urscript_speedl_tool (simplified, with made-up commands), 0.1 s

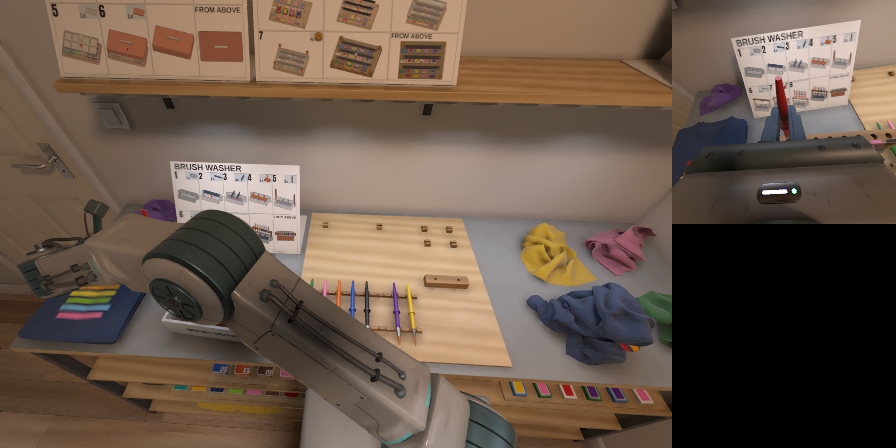R -421 501 463, 12 50 86, 99 0 -14, 11. Base. Camera 802, 0 72 70, 100 0 0

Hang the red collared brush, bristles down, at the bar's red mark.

speedl(in_tool([-0.107, 0.000, 0.060, 0.00, 0.00, 0.00]), a=5)
rq_move(254)
set_base([0.000, 0.000, 0.00])
